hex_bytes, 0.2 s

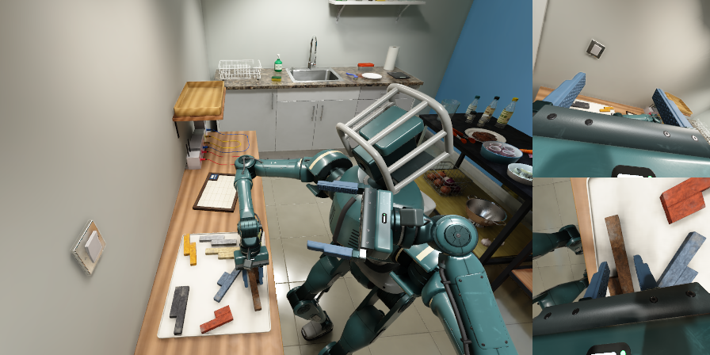R -40 831 512, 7 95 -31, -98 0 -21, 41. L 99 343 347, -96 7 29, 24 -39 89, 110. Base. Camera 880, 0 60 80, 100 -1 0

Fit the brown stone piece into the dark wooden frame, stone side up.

7C67FA8A580381F803A19800800800800800800000800800800
